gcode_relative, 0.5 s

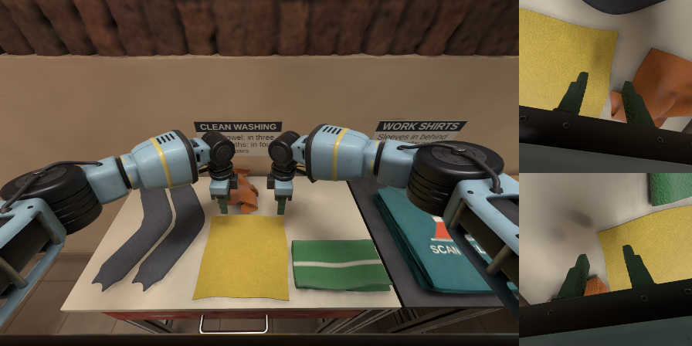R 526 -65 899, -11 0 -99, -99 3 11, 47. L 529 108 898, -10 0 -100, 99 -4 -10, 47. Base. Head 0 44. Camera 139 1 1410, 72 0 -69, 0 -100 0

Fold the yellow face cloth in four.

M100 (base) -0.2 16.8 0.0
